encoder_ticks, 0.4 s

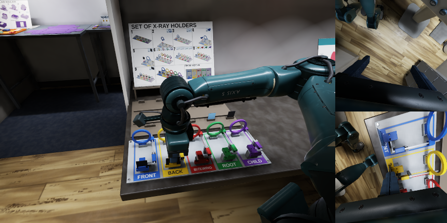R joints 93 56 -95 129 -90 87 3, 349 -196 82, 0 1 -100, 93 -36 0, 0. L joints 24 112 -4 125 120 -96 31, 285 379 242, 0 0 -100, 0 100 0, 110. Torso joints 276. Base. Head -29 37. Camera 105 -42 463, 70 -39 -60, -48 -87 0
3105,2691,972,3510,1025,3036,2082,0,2326,3326,2008,3468,3408,959,2399,110,276,0,0,2048,1718,2470

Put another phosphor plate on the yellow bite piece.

3105,2689,972,3507,1026,3037,2080,0,2326,3326,2008,3468,3408,959,2399,110,276,0,0,2048,1720,2470
